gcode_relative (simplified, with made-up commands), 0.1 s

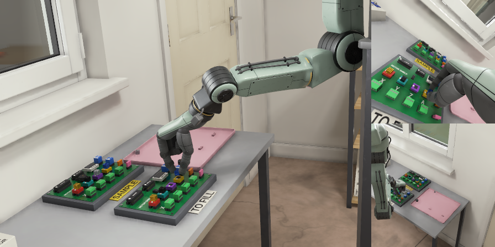R 309 358 67, 3 1 -100, 94 34 3, 1, tips 19 41 149, 22 68 150, 8 54 76, -14 52 67. Camera -623 1045 576, 75 -58 -32, -64 -77 -9

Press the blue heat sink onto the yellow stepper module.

G91 G1 X0.0 Y0.0 Z0.0 A0.0 B0.0 C0.0 S0.0
